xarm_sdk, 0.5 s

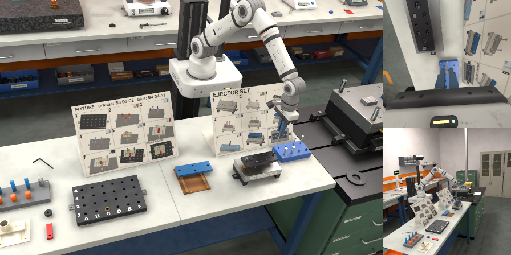R 625 169 176, 0 1 -100, -100 -2 0, 8. Base. Camera 1645 -670 1150, -72 29 -63, 32 95 8
arm.set_servo_cartesian([625.2, 168.9, 175.7, 179.8, 0.3, -88.7])
arm.set_gripper_position(59)
base.move(0.0, 0.0, 0.0)

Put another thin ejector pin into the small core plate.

arm.set_servo_cartesian([668.7, 49.8, 192.6, 179.9, 0.1, -88.7])
arm.set_gripper_position(0)
